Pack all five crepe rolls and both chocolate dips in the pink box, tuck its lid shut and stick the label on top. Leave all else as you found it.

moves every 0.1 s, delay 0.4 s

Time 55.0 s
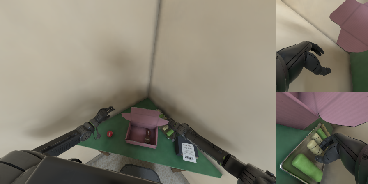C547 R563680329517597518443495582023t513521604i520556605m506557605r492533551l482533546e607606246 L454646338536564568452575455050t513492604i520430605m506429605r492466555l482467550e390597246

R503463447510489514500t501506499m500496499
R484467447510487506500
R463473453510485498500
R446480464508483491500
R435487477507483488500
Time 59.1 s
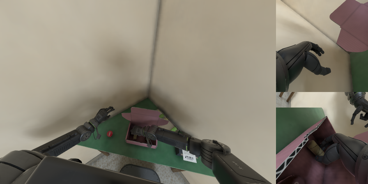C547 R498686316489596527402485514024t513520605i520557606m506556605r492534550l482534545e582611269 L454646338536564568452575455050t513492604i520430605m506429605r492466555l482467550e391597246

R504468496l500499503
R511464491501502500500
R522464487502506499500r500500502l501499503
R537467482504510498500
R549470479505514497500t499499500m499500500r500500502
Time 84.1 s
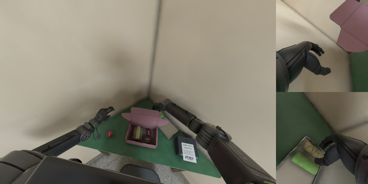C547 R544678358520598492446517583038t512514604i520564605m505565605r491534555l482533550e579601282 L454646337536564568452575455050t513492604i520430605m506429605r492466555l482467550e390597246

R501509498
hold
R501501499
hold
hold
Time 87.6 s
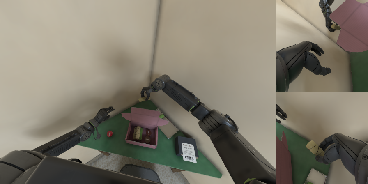C547 R512623354484595474443513581023t513522604i520557605m506556605r492535550l482534545e581587290 L454646337536564568452575455050t513492604i520430605m506429605r492466555l482467550e391597246

R472474439501495514500e515509488
R477487434504492512500
R482501432507489510500
R491518436511486506500
R500533444514484503500e518528466
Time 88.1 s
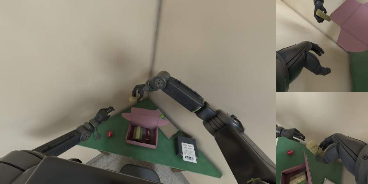C547 R498606336468590471439503579022t513522604i520557605m506556605r492535550l482534545e586587288 L454646337536564568452575455050t513492604i520430605m506429605r492466555l482467550e391597246

R509545457516482499500e518526464
R514553469516482497500e518520467
R519557480517482495500
R521559487517483494500
R524560493517483493500
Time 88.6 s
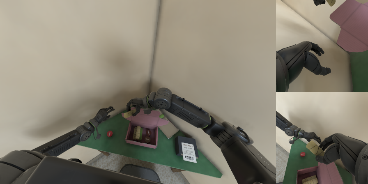C547 R495613313465591479426487566022t513522604i520557605m506556605r492535550l482534545e593597277 L454646337536564568452575455050t513492604i520430605m506429605r492466555l482467550e391597246

R525561497518483492500
R526562500518483492500
R527561502518483492500
R526558504516485492500
R523552505514487493500
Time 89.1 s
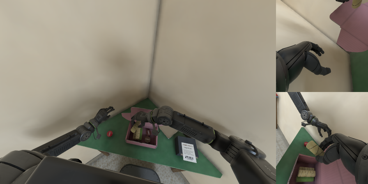C547 R503637309476597494412481542022t513522604i520557605m506556605r492535550l482534545e600601267 L454646338536564568452575455050t513492604i520430605m506429605r492466555l482467550e390597246

R518541504511490494500
R513529503508493496500
R508517502505496497500
hold
hold
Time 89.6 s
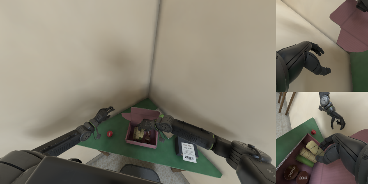C547 R512659311485598511403483520022t513522604i520557605m506556605r492535550l482534545e601602264 L454646338536564568452575455050t513492604i520430605m506429605r492466555l482467550e390597246

R501500499
hold
hold
R500508499t499505499m499498500r500501499
R499517500
R498529500
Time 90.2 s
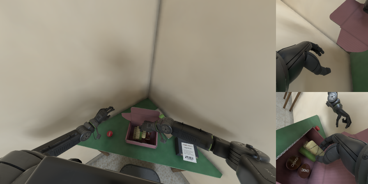C547 R514664312487598514402485516022t513522604i520557605m506556605r492535550l482534545e601602264 L454646338536564568452575455050t513492604i520430605m506429605r492466555l482467550e391597246

R498536501
R499537501
R499534500
R500526500
R500518499
R501510499
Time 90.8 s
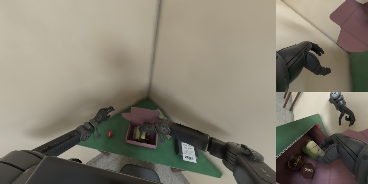C547 R514673313487598514402485516022t511522604i520557605m505556605r492536549l482534545e597605264 L454646338536564568452575455050t513492604i520430605m506429605r492466555l482467550e390597246

hold
hold
hold
hold
hold
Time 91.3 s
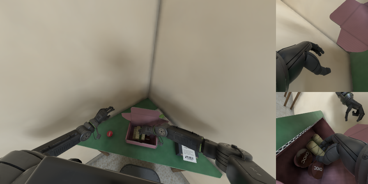C547 R514682313487598514402485516022t511522604i520557605m505556605r492536549l482534545e594608264 L454646338536564568452575455050t513492604i520430605m506429605r492466555l482467550e391597246

Rt501502500i500499500m500498500
R500499499t500499500i500499500m500499500
R500498499i500501500m500501500
R500496499t500498500i500502500m500502500
R501491499t500498500i500503500m500503500
R501485499t500497500i500504500m500504500
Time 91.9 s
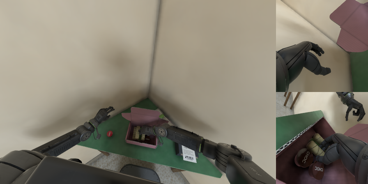C547 R514682313487598514402485516023t512521604i520557605m505556606r492536549l482534545e593608264 L454646338536564568452575455050t513492604i520430605m506429605r492466555l482467550e391597246

R502475498t500495500i500505500m500507500r500500502l500500501
R503467497i500505500l500500502
R510463494500505500500t501497500r500498505l500500503
R518463490500510500500t501498500r500498503
R530467486499516500500r500499503
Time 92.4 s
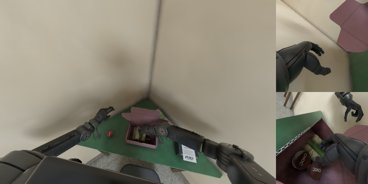C547 R514678313487598514402485516031t511518604i520561605m505561605r492536550l482534545e595607264 L454646338536564568452575455050t513492604i520430605m506429605r492466555l482467550e391597246

R539471483499520500500r500500502l500500501
R546476483499523500500
R551481483499524499500
R555486484499525499500l501499501
R559490485499525499500
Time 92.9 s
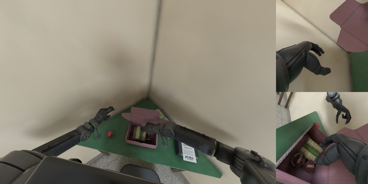C547 R521664309489598515406485529038t512514604i520565605m505565606r492534555l482534548e606603256 L454646337536564568452575455050t513492604i520430605m506429605r492466555l482467550e390597246

R564495488499524500500
R567499492499524500500
R566503500498524500500
R562507509496524500500
R550510524494523501500
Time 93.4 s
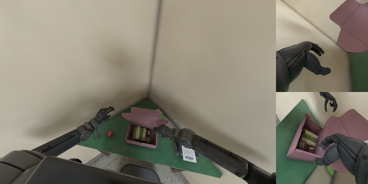C546 R543659304495599516421486559038t512514604i520565605m505565606r492534556l482533550e618597237 L454646338536564568452575455050t513492604i520430605m506429605r492466555l482467550e390597246

R536512538491522501500
R515513551489520501500
R497513559486518502500
R482512563486515502500e464529560
R472511564486513502500
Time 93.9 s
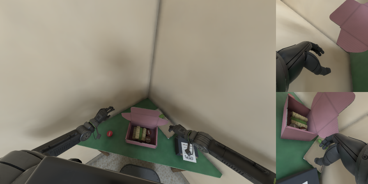C546 R566662310499599511444490582038t512514604i520565605m505565606r492534556l482533550e621592231 L454646338536564568452575455050t513492604i520430605m506429605r492466555l482467550e390597247

R467511562486511502500
R464513559487509502500
R466517551489508501500
R471519542491506501500
R479519528
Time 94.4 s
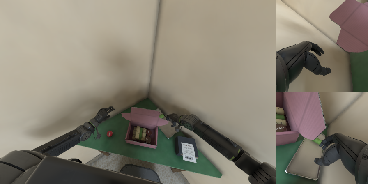C547 R561667333496600492463506593038t512514604i520565605m505565606r492534556l482533550e608603252 L454646338535564568452575455050t513492604i520430605m506429605r492466555l482467550e390597246

R487517516497502500500
R493511507
hold
hold
hold
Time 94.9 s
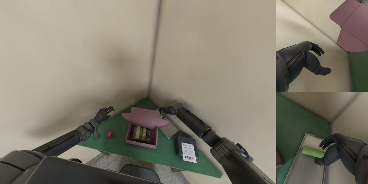C547 R551675348493598480470517594038t512514604i520565605m505565606r492534556l482533550e590606269 L454646337536564568452575455050t513492604i520430605m506429605r492466555l482467550e391597246

hold
R501508497500499500500
R501515496
R501522496
R501523497
R501520498
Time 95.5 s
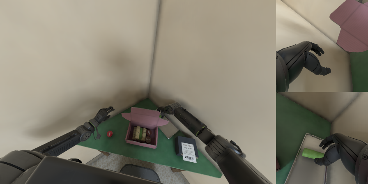C547 R550677349494598480470517594038t512514604i520565605m505565606r492534556l482533550e588606271 L454646337536564568452575455050t513492604i520430605m506429605r492466555l482467550e390597246

R501514498
R500508499
hold
hold
hold
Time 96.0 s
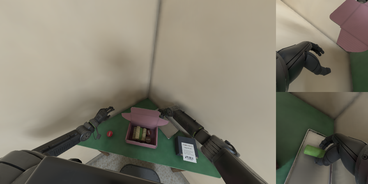C547 R550685348494598480470518594038t512514604i520565605m505565606r492534556l482533550e584608271 L454646337536564568452575455050t513492604i520430605m506429605r492466555l482467550e390597246

hold
R501500499t500505500i500495500m500495500
hold
R501501499i500495500m500495500
R500501499t500504500i500495500m501494500
R500501499t500499500i500495500m501499499
R500501499i500495500
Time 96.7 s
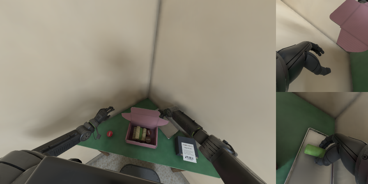C547 R550686348494598480470518594034t512516604i520562605m505563606r492534556l482533550e583608272 L454646337536564568452575455050t513492604i520430605m506429605r492466555l482467550e390597246

Ri500495500
R500499499i500495500
R501494499t501505500i500499500m499499500
R501488498t501508499i500499499m499497500r500500498l500500498
R501480498
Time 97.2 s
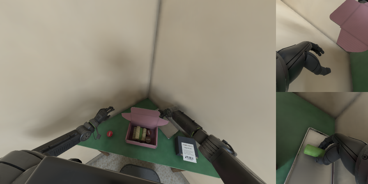C547 R550686349494598480470518594029t512517604i520555605m506560605r492534556l482533550e583608272 L454646337536564568452575455050t513492604i520430605m506429605r492466555l482467550e390597246

R501473497t501507499i499496499m500496500r500500497
R504468494502499500500t500506499i499495499l500500498
R510465486503497499500m500497499r500500498
R520466472506494498500r500500498l500500498
R529469457509492497500e554488456
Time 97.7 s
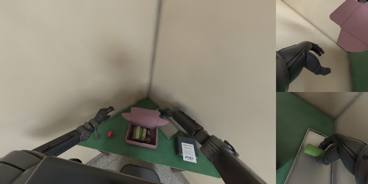C547 R550683348494598480470518594026t513519604i520555605m505559605r492534554l482533548e586608271 L454646337536564568452575455050t513492604i520430605m506429605r492466555l482467550e390597246

R534476445512490497500
R535482437513489496500i500497499r500501499l500501499
R532487432513487497500
R526489430512486497500
R513489429509484499500
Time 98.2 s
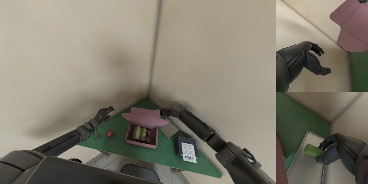C547 R557670340498599487465511593024t512519604i520554605m505558605r492534551l482533546e603604258 L454646337536564568452575455050t513492604i520430605m506429605r492466555l482467550e391597246

R497488431506483500500
R475487440502482503500
R456486453499481505500
R442488471496481507500
R434490487495480508500
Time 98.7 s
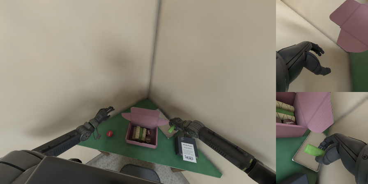C546 R567665315502600504449498586024t512519604i520553605m505558605r492535550l482534545e620594234 L454646338536564568452575455050t513492604i520430605m506429605r492466555l482467550e390597246

R431494503496479509500
R432497514497479510500
R439501522499480510500
R448504525500482510500
R462507522500487508500
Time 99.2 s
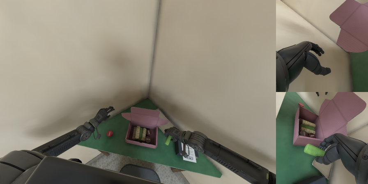C546 R548660300494600502429495570024t512519604i520553605m505558605r492535550l482534545e618596237 L454646338536564568452575455050t513492604i520430605m506429605r492466555l482467550e390597247

R474508516501491506500
R486506509501495503500
hold
hold
hold
